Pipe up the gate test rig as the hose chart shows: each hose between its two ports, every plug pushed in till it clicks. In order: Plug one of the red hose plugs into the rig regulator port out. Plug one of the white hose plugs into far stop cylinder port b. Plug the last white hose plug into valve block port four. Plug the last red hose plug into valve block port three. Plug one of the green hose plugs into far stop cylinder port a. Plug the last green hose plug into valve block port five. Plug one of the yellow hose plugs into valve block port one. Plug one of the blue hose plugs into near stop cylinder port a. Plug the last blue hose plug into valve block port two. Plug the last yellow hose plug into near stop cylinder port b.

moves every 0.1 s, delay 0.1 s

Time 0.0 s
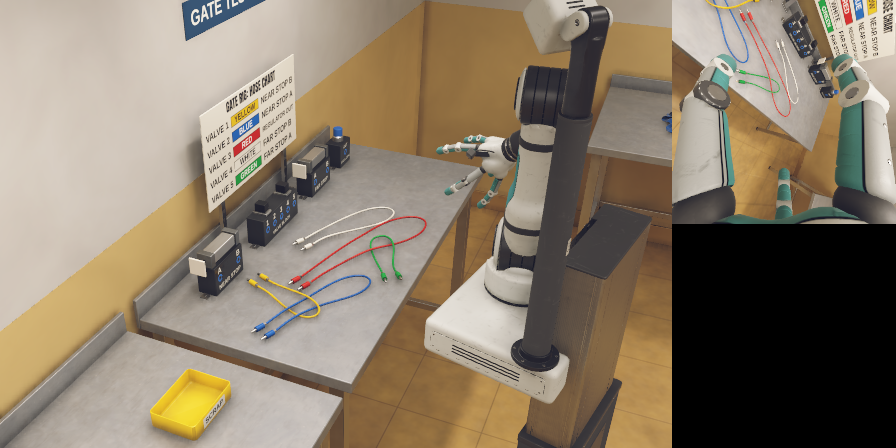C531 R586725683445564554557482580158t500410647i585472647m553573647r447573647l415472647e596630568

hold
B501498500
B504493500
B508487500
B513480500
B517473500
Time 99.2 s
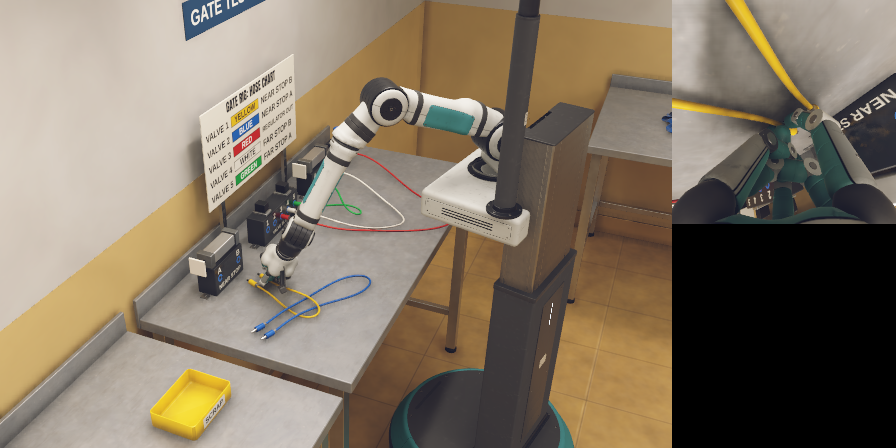C531 R455820702461584539441445560024t500525607i513496646m484481579r504491625l487496646e534683695

R501500500i500499501l499498501
Ri500498502
Ri489502497l510502497
Ri482505488l519505488
Rl517504489
Ri486502490l514502490
Ri487499492l513500492
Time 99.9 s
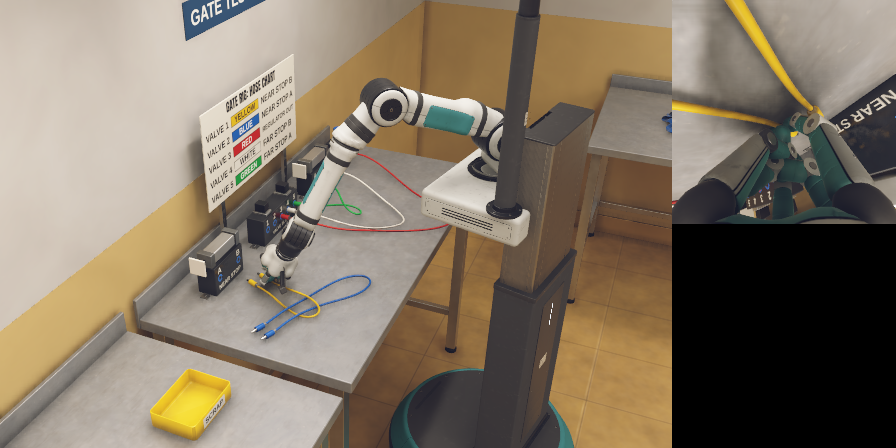C531 R455820702462584539441445560024t500525606i510500645m484481579r504491626l490499645e534683695

hold
Ri488499492
hold
hold
hold
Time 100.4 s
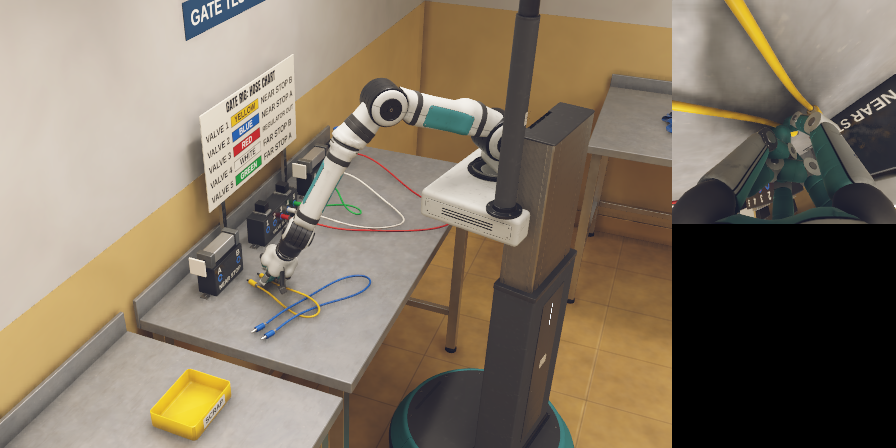C531 R455820702461584539441445560024t500525607i510498645m484481579r504491625l490498645e534683695

R502485501
R503471503500499500500
R509462514500495500500
R516464528500492500500
R522474540500490500500
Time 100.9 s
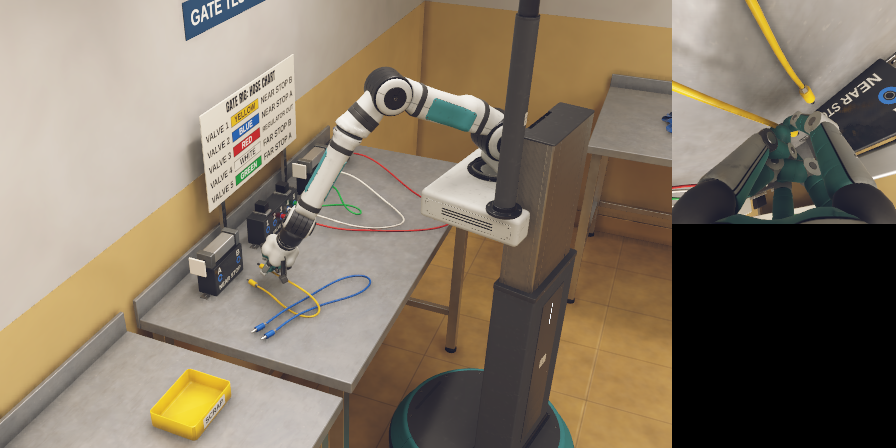C531 R457808706459584537438445557024t500525607i510498644m484481579r504491625l490498645e540670701

R525487546500490500500
R526496546500490500500
R525499545501491500500
R522501543501491500500
R519502542500491500500
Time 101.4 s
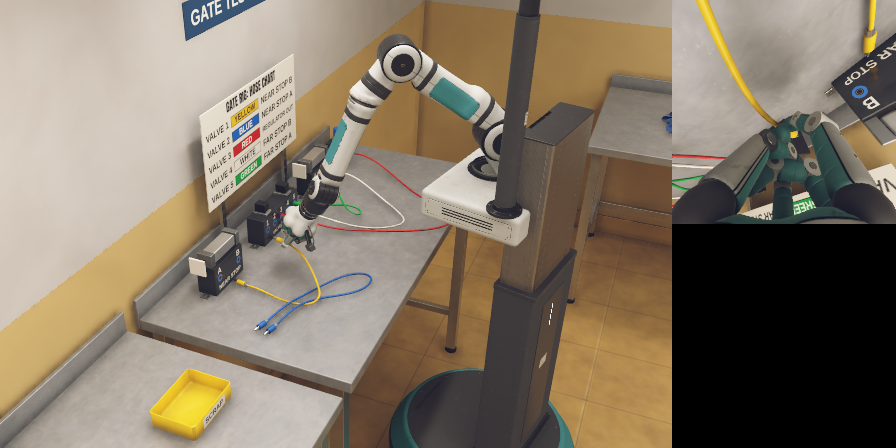C531 R468804727454584530430445546024t500525607i510498644m484481579r504491625l491498645e544661714

R510507538500491499500
R495514533500492500500
R484516524500493500500
R482511516501496500500
R486504508
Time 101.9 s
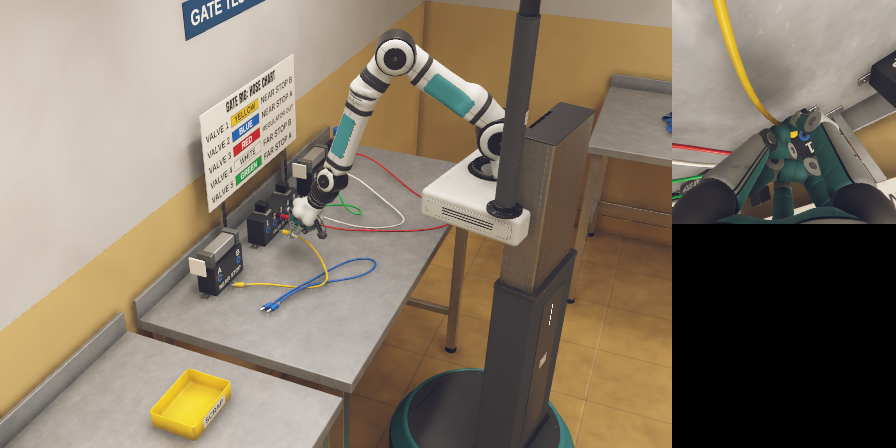C531 R468810747451584522423446534024t500525606i510498644m484481579r504491625l491498645e541665729

hold
hold
R501498500
hold
hold
